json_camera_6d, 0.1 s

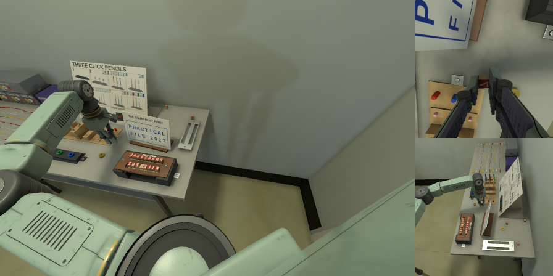R -440 3 681, -1 66 75, -2 75 -66, 15. Base. Camera 1344, 0 -66 -75
{"arm": {"position": [-0.440, 0.003, 0.681], "rotation": [1.000, 0.019, -0.010, -0.021, 0.753, -0.658], "gripper": 0.015}, "base": [0.000, 0.000, 0.000]}

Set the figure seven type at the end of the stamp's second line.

{"arm": {"position": [-0.432, -0.009, 0.655], "rotation": [0.987, -0.125, 0.105, 0.163, 0.743, -0.649], "gripper": 0.000}, "base": [0.000, 0.000, 0.000]}
